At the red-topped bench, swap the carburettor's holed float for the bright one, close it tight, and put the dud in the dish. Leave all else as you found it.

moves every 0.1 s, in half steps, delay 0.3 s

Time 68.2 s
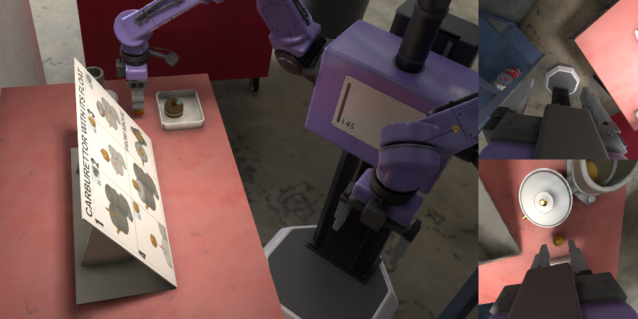C546 R457727510500600500482500598040e521621491 L572679377500600500420500560094e646614414

R500540502
R500556502
R500552502500500500480e469522499
R500534500e480516497
R500504500500500500509
hold
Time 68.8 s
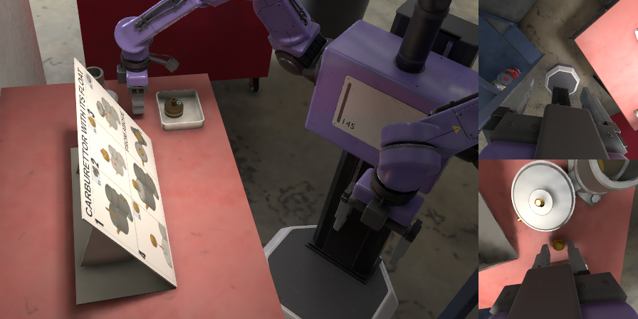C546 R457733510500600500482500598036e517623492 L572679377500600500420500560094e647614414

hold
hold
hold
R500500500500500500511
R500504500
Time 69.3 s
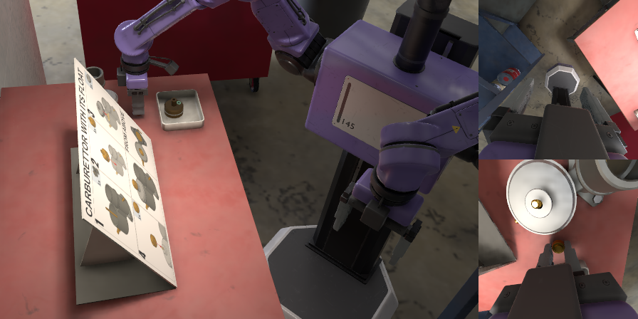C546 R457734510500600500482500598025e517623492 L571679377500600500420500560094e646614414

R500514500
R500524500500500500480
R500522500
hold
hold
